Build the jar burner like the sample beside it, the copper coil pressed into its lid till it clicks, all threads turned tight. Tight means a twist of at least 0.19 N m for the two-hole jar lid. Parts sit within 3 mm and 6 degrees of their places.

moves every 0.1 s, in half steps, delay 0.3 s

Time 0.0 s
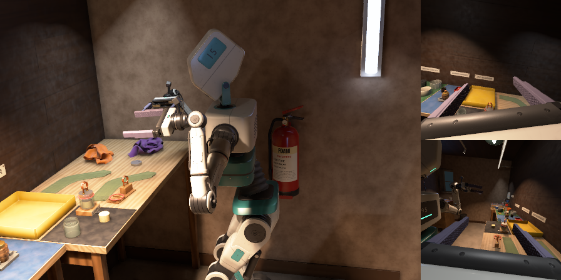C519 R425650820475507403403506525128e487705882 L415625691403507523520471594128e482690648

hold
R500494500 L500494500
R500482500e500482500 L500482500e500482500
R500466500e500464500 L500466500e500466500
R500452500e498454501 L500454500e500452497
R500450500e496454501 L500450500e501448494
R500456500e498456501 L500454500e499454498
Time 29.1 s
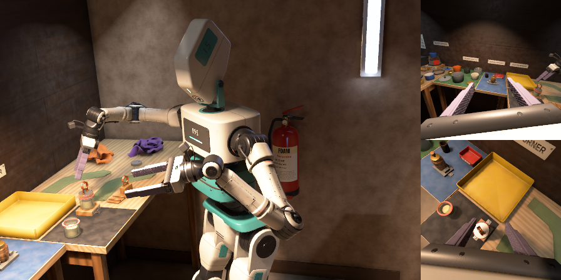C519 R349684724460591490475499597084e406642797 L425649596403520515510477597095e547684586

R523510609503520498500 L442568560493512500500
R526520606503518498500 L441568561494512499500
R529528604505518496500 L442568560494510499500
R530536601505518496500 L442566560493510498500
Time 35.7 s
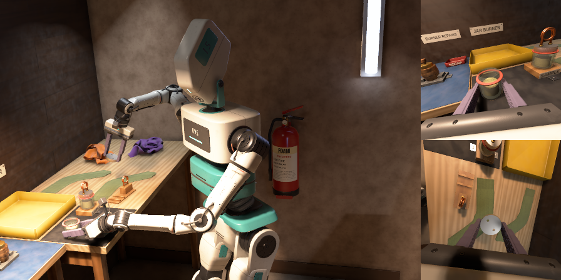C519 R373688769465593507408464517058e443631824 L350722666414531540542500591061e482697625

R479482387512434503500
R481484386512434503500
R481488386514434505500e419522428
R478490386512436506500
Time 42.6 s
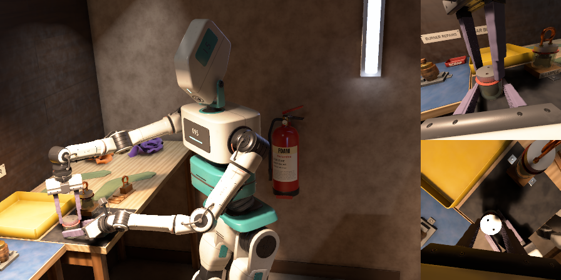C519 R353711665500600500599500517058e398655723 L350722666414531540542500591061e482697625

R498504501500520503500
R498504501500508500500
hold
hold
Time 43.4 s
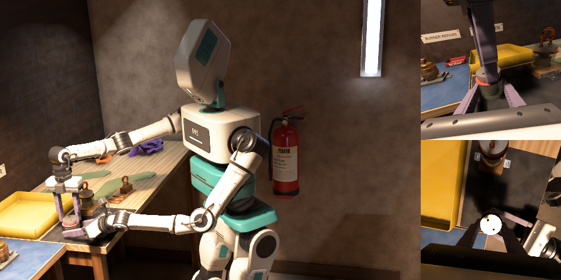C519 R353711665500600500598500480058e398655723 L350722666414531540542500591061e482697625

R500500500500494500500
R500500500500456500500
R500500500500414500500
R500500503500396500500
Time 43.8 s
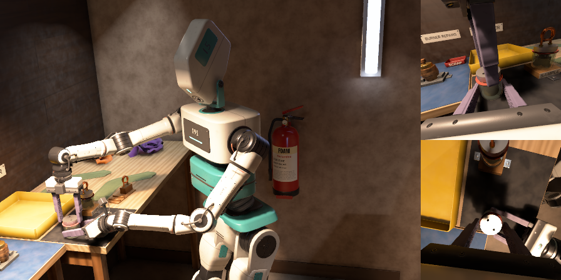C519 R353711665500600500598500482069e398655723 L350722666414531540542500591061e482697625

R498498501500394500500
R500498500498394501500
R502498499498392501500
R500500500500392500500
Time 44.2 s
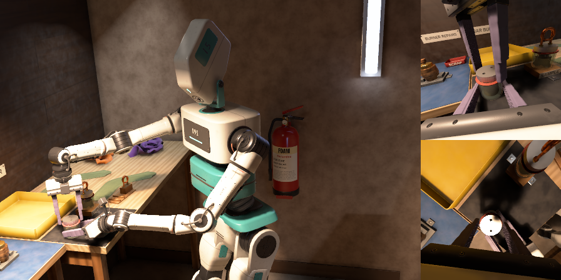C519 R353711665501600500586499550069e398653724 L350722666414531540542500591061e482697625

R500500500500394500500e500498500
R500500500500394500500
R501500502500392500500
R500498500500392500500
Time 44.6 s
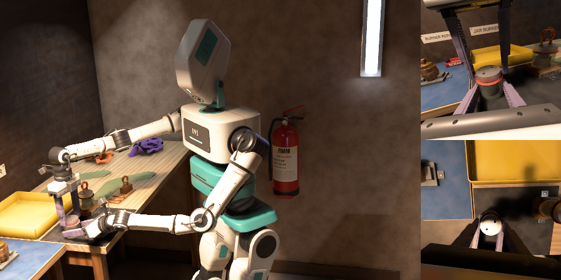C519 R353711665500600500524500597069e397652725 L350722666414531540542500591061e482697625

R498498501498394501500
R500498500498394501500
R500500500500392500500
R500500500502392499500
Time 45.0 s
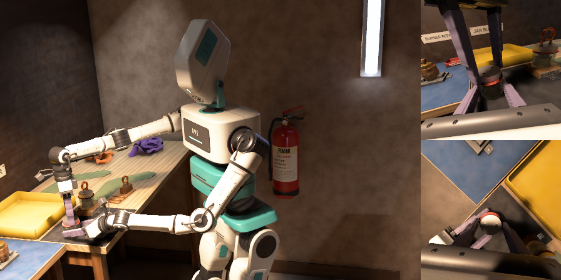C519 R353711665500600500446500584069e397651725 L350722666414531540542500591061e482697625

R500500500500394500500
R500498500500394500500
R498498501500392500500
R499500498500392500500
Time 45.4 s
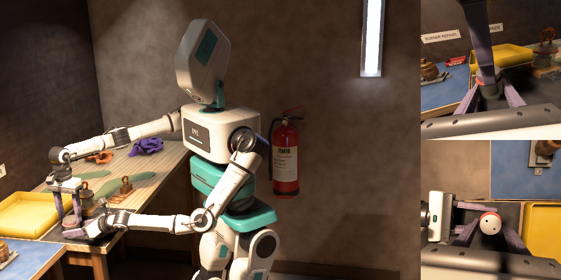C519 R353711665500600500402500520069e396650726 L350722666414531540542500591061e482697625

R500500500500400500500
R500500500500438500500
R500500500500478500500
R500500500
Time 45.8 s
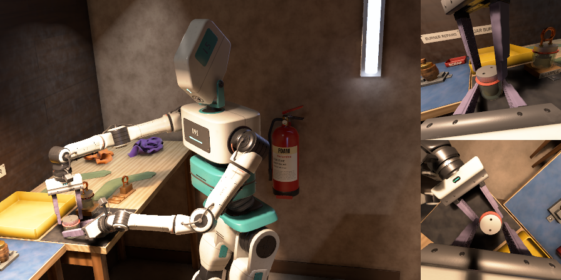C519 R353711665500600500417500444069e396648726 L350722666414531540542500591061e482697625

R500500500500500500485
hold
hold
hold
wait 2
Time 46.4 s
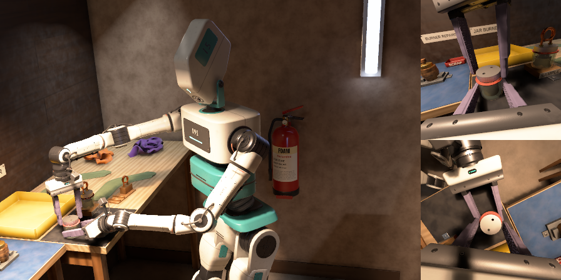C519 R353711665500600500423500436069e396648726 L350722666414531540542500591061e482697625

R500500500500508500500
R500500500500542500500e502508496
R500500500500578500500
R500500500500596500500
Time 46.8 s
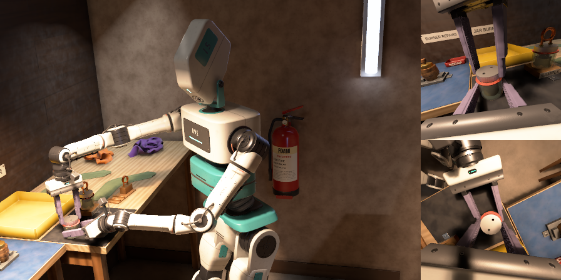C519 R353711665500600500423500437058e396648726 L350722666414531540542500591061e482697625

R500500500500598500500
R500500500500600500500
R500500500500600500500
R499500498500600500500
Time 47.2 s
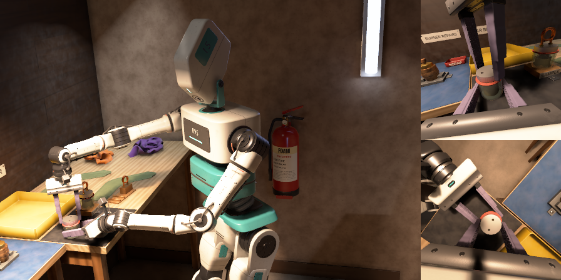C519 R353711665500600500401500489058e396650726 L350722666414531540542500591061e482697625

R499500498500600500500
R500500500498598501500
R500500500500598503500
R500500500500600500500
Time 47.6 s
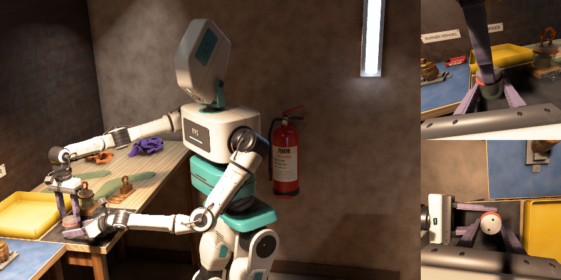C519 R353711665501600500420500560058e397650725 L350722666414531540542500591061e482697625

R499500498500600500500e504508495
R499500498500600500500
R499500498500600500500
R498500501500600500500
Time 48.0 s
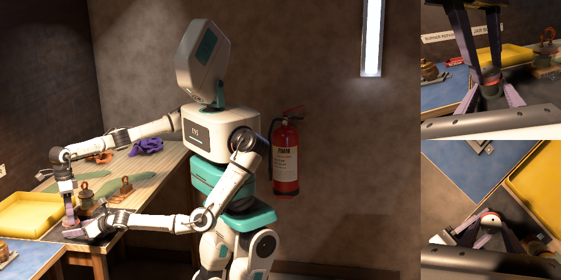C519 R353711665500600500482500598058e397652725 L350722666414531540542500591061e482697625

R498500501500598500500
R498502501500598500500
R500502500501600502500
R500502500501600502500e503512490
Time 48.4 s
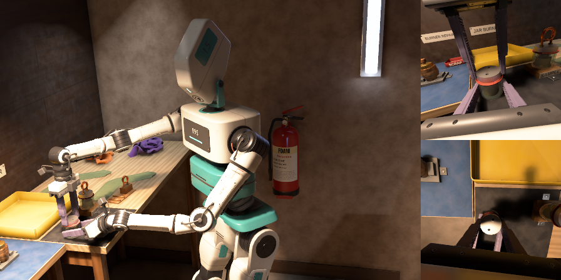C519 R353711665500600500553500585058e397653725 L350722666414531540542500591061e482697625

R498502501500596500500
R498502501500584500500
R498502501500570500500
R500502500500554500500
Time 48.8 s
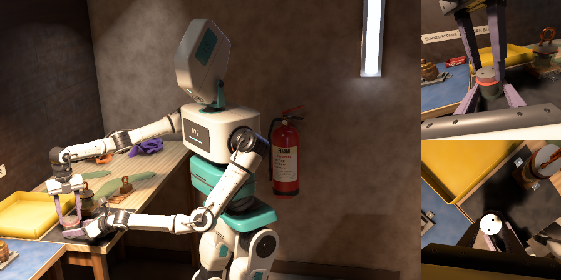C519 R353711665500600500596500527058e398655724 L350722666414531540542500591061e482697625

R499502498500540500500
R497500500500524500500
hold
hold
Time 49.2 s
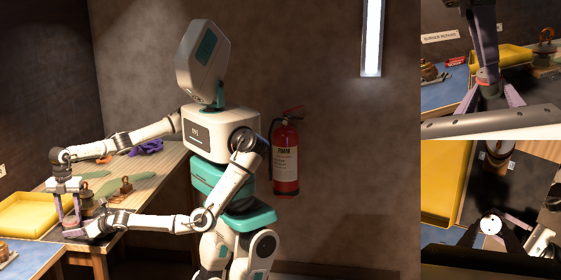C519 R353711665500600500598500481059e398656723 L351722666414531541543500590061e482697624

hold
R500500500500502500514
hold
hold
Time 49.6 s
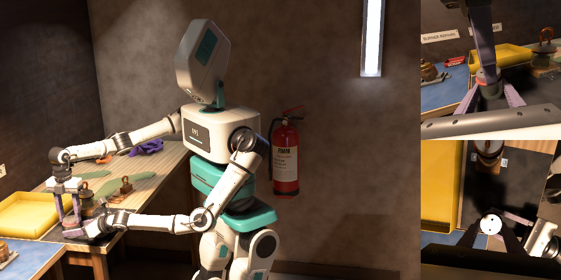C519 R353711665500600500597500475058e398656723 L351722666414532541543500590061e482697625

hold
R500500500
hold
R501492502
